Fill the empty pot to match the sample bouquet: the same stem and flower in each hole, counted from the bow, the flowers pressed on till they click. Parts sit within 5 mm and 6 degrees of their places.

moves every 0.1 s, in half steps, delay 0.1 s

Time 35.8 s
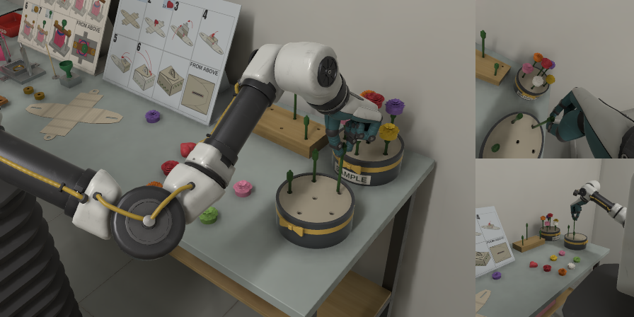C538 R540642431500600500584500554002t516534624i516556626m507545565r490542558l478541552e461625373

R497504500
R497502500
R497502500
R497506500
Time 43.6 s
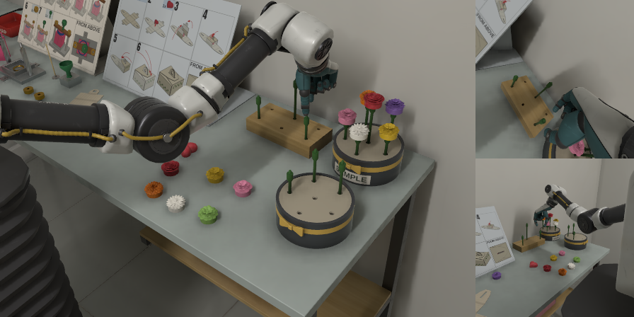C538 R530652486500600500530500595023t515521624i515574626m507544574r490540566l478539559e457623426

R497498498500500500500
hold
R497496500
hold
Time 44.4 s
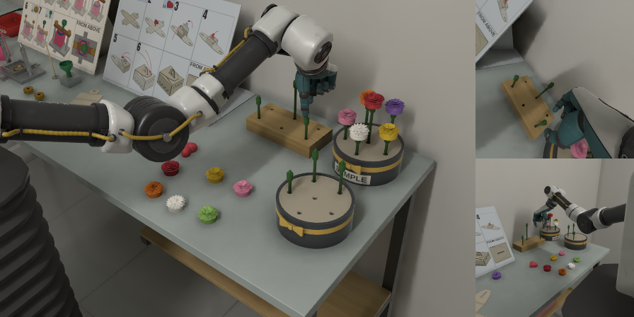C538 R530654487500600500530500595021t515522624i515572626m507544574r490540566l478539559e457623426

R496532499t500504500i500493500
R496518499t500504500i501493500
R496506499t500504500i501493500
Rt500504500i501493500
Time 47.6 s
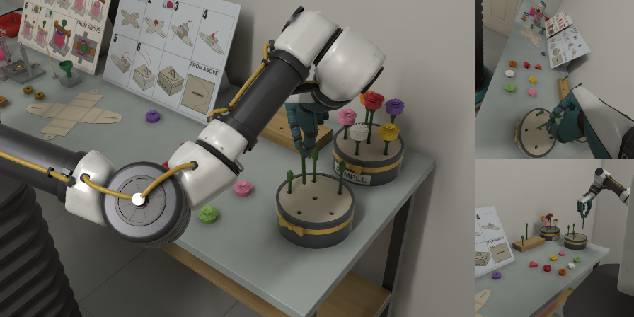C538 R520634421500600500464500593002t516533624i517555626m507545564r490542557l478541552e465609364

R497540500
R496516499
hold
R496496499
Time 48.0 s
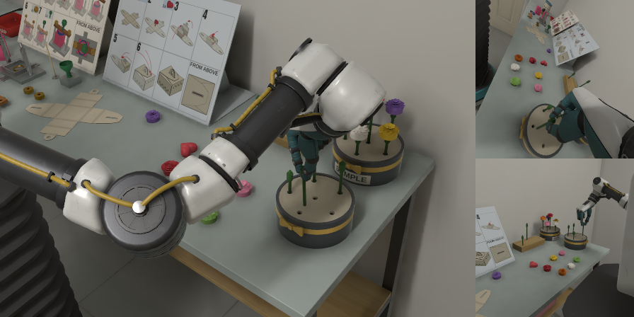C538 R520645421500600500462500592002t516533624i517555627m507545564r490542557l478541552e464612363

hold
hold
R494500501
R490504503
R488506503
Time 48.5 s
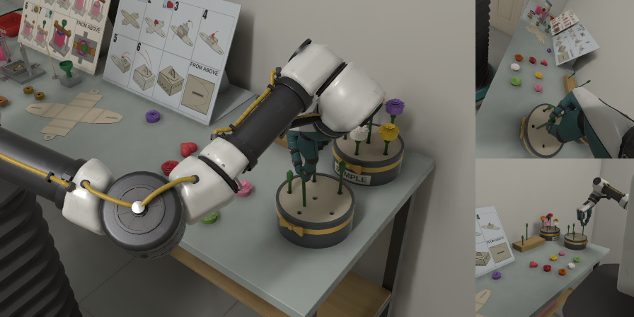C538 R520645421500600500462500592002t516533624i517555627m507545564r490542557l478541552e464612363

R489504502500500500500
R491506499
R493506500
R494508501
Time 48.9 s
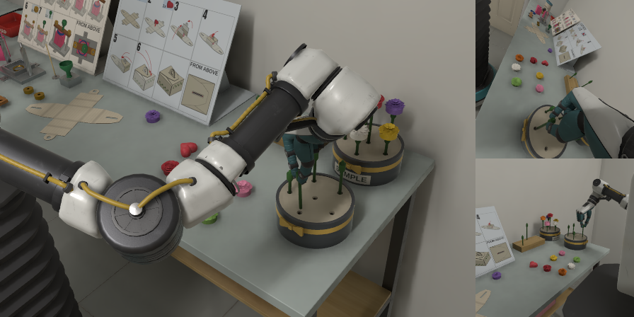C538 R518647421500600500462500592002t516533624i517555627m507545564r490542557l478541552e463612361

R494506501
R496504502
R497502500
R497504500
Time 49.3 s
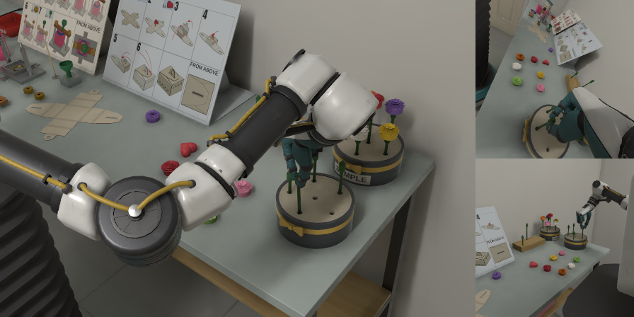C538 R518649422500600500462500592002t516533624i517555627m507545564r490542557l478541552e463613361

R497506498
R497508498
R500508497
R500508497
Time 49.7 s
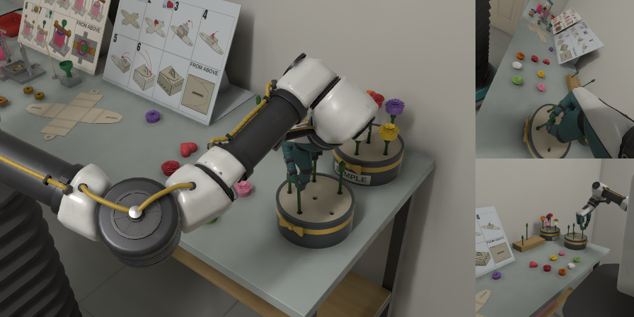C538 R518651422500600500462500592002t516533624i517555627m507545564r490542557l478541552e462613361

R500508497
R498508499
R498508499
R498508499
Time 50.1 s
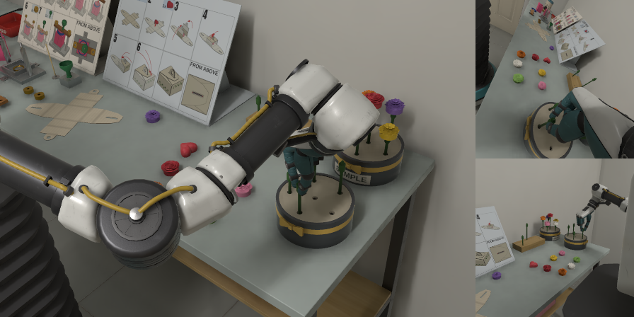C538 R519653421500600500462500592002t516533624i517555627m507545564r490542557l478541552e462614361

R497510498
R496510499
R496508499
R497508500
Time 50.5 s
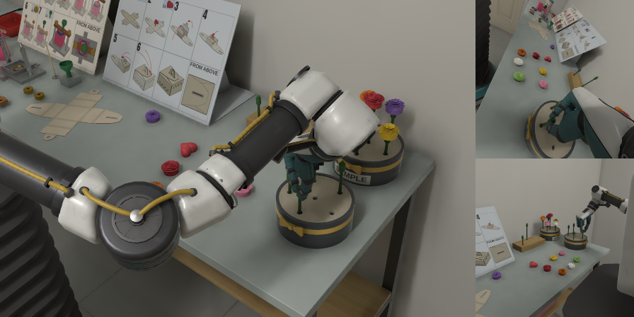C538 R519656421500600500462500592002t516533624i517555626m507545564r490542557l478541552e462615362

R497494500
hold
hold
hold
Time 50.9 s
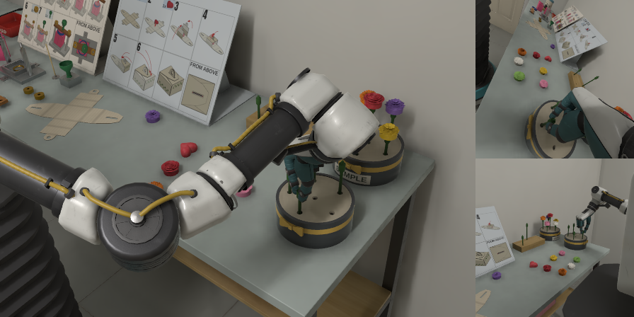C538 R519656421500600500462500592003t516532625i517555626m507545564r490542557l478541552e462616362

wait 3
R497502500
R497506500
R496510499
R496510499
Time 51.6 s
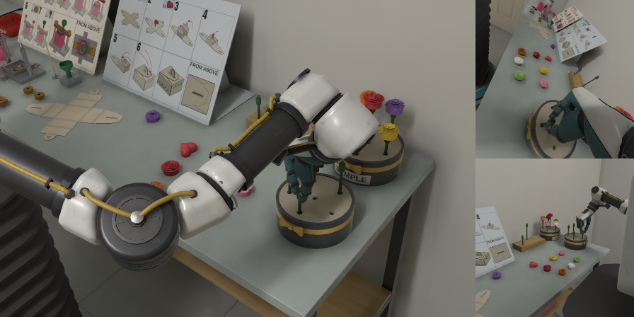C538 R519657421500600500462500592003t516532625i517555626m507545564r490542557l478541552e462616362

R497506500
R497496500
R497494500
hold
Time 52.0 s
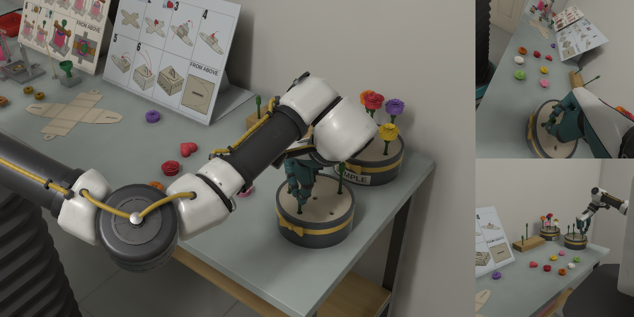C538 R519658421500600500462500592002t516532625i517554626m507545564r490542557l478541552e461617362

hold
hold
hold
R497494500t500504499i500496499
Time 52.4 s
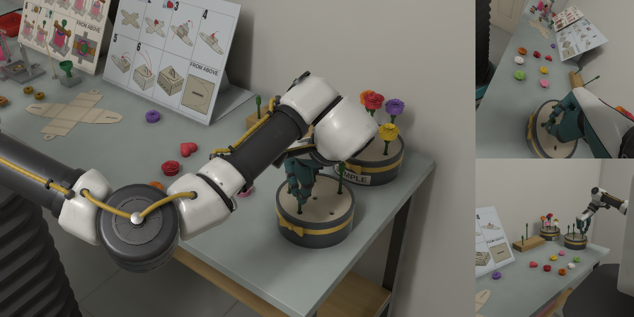C538 R519658421500600500462500592002t516532625i517554626m507545564r490542557l478541552e461616362

R497490500t500501500i500499500
R497474500t500498500i500502500
R497454500t500496500i500504500
R496434502t500490499i499515499m500499502r500500502l500500502
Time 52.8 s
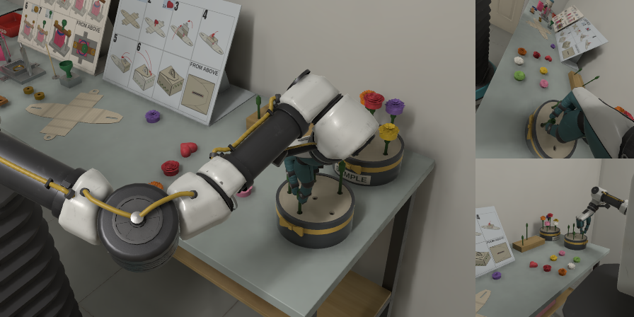C538 R519656421500600500462500592004t516531625i517555627m507545564r490542557l478541552e462616362

R493428513500502500500t500484499i499523497m500499505
R489448546500506500500t499491500i499517498m500500506r500498506l501497503
R484476584500510500500t499499500i499507499l501498503
R479496608500510500500m500500505r500500503l501499503
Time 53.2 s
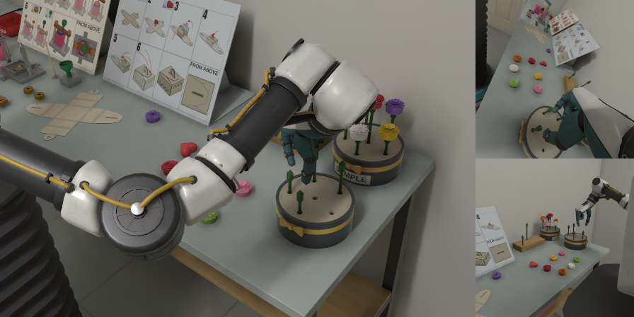C538 R518644425500600500463500593027t516517624i516574625m507544569r490541560l478540555e463613364

R481502612500512500500i500498500r500500502l500500502
R481506609500512500500r500500502l500500502
R479506608500512500500t500501500
R479504608500512500500r500500502l500500502
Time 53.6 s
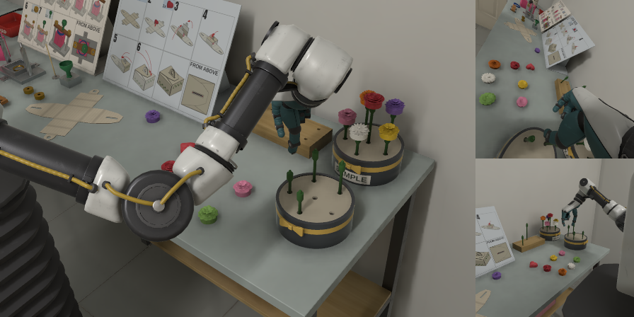C538 R515645447500600500471500596024t515520624i515573625m507544574r490541564l479539558e463625383

R481504606500514497500
R482504608500514497500
R481506609501514498500
R481504609500512500500
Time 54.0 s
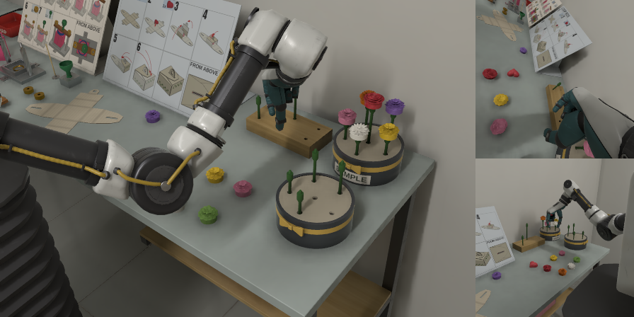C538 R511647469500600500480500598023t515521624i515573625m507544574r490541566l478539560e459631405

R479504608500512500500
R481504606501512498500
R479506605501512498500
R482506598500510497500
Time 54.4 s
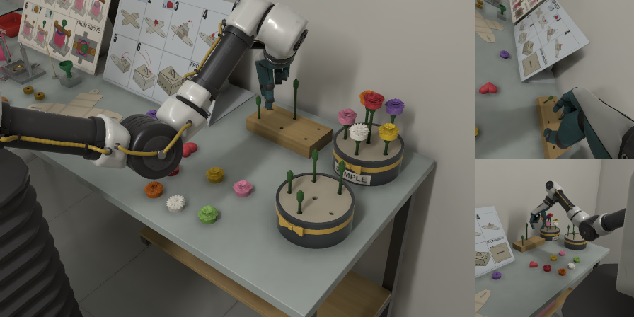C538 R508648491499600500488500599023t515521624i515573625m507544574r490541566l478539560e453629426

R483506586500508497500
R487512560501506498500
R492518536501504498500
R498514513
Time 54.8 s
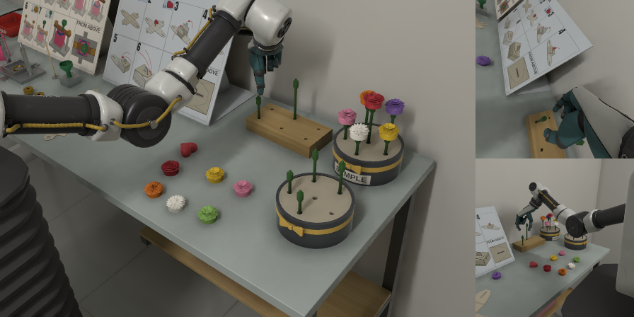C538 R504651509500600500494500600023t515521624i515573625m507544574r490541566l478539560e447624440

R498504503
hold
R496496499
hold
R496508499t500505500i500496500
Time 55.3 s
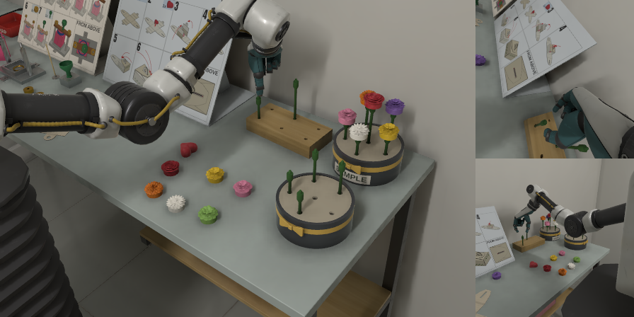C538 R505653511500600500495500600023t515521624i515573625m507544574r490541566l478539560e447624441

R496526499
R494540498t500505500
R494538498t500504500i500497500
R497526498t500504500i500497500
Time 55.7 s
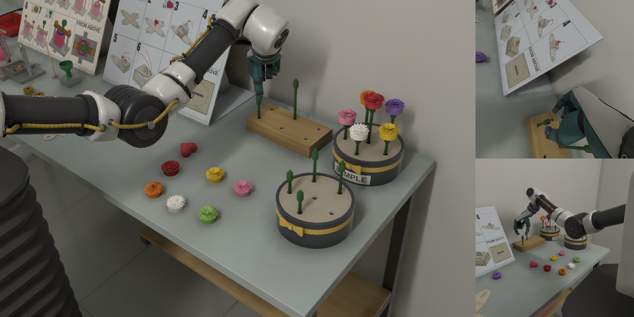C538 R504658511500600500495500600016t515525624i515570625m507544574r490541566l478539560e446626440

R497512498t500504500i500497500
Rt500504500i500497500
R497496500t500504500i500497500
Rt500504500i500497500
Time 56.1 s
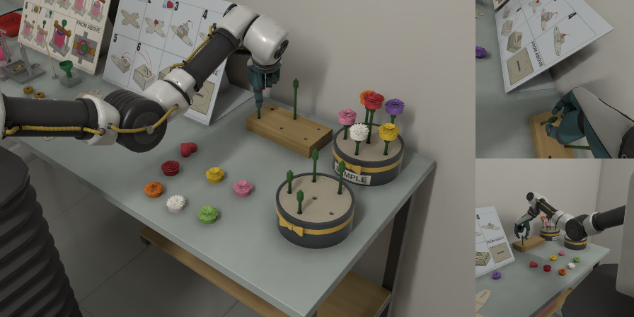C538 R504662510500600500495500600010t516530624i516566625m507544574r490541566l478539560e445627440

Rt500504500i500496500
Rt499504500
Rt499504500i500496500
Rt499504500i500496500
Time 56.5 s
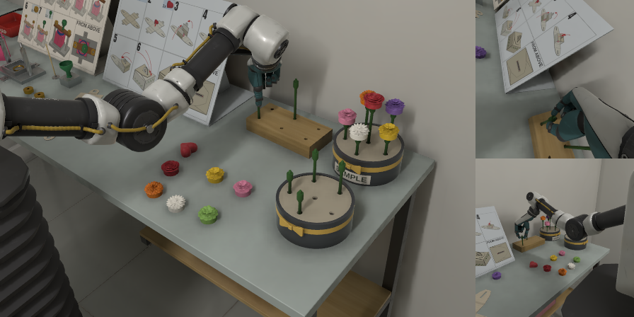C538 R504662511500600500495500600003t515535624i516562625m507544574r490541566l478539560e445627440

Rt500500499i500499500
Rt501504498i501496498r500500499l501501499
R497492498t501507498i501494498m500500497r500500497l501500497
R497474498l501500497
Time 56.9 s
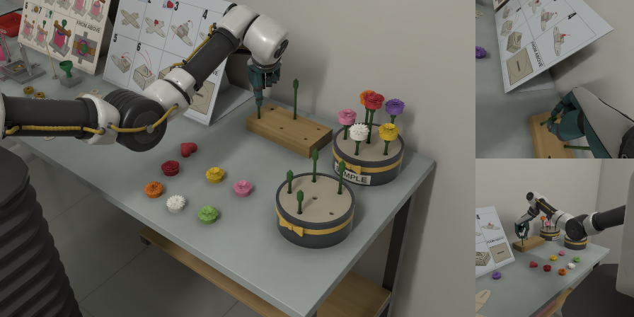C538 R504662511500600500495500600001t515536624i516560625m507544574r490541566l479539559e445627440

R497452498500502500500t501507498m500500497r500500497l501500497
R497432498m500500497r500500497l501500497
R495426487i501494498m500500497r500500497
R496440450m500500497r500500497l500501498
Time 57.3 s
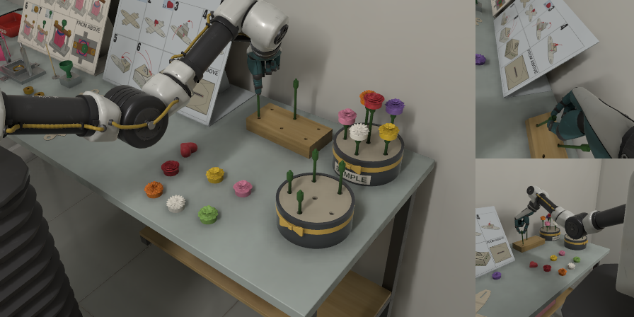C538 R504652510500600500496500600000t515538624i516561625m507544570r490540562l479539555e446625440

R497460412
R503480386m500500497r500501498l500501499
R509488381
R516492381m500500498r500501498l500501499
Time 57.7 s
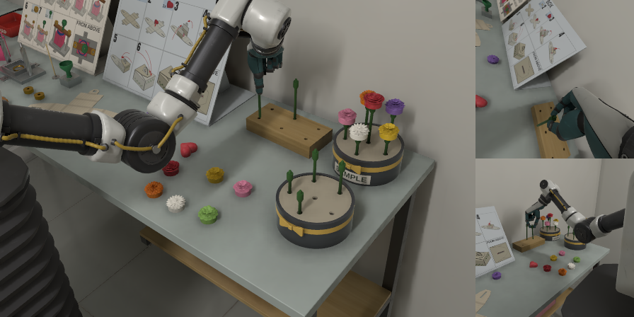C538 R505645493501600500496500600000t515537624i516560625m507544566r490541559l479540553e450631430

R520492382
R525492385
R528492385
R532490386
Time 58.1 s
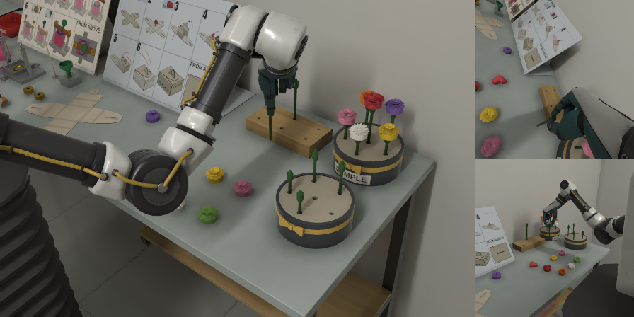C538 R510644469501600500496500600000t515537624i516560625m507544565r490542558l479541552e457634406

R536490388
R540490389
R543492391
R547490393
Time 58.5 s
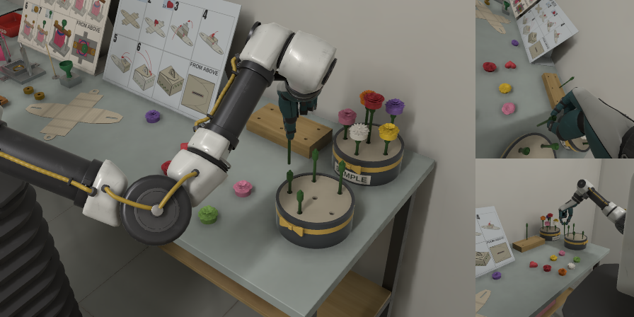C538 R518643446500600500496500600000t515537624i516560625m507544565r490542558l479541552e462626381

R549490397
R553492405
R553494420
R541504443
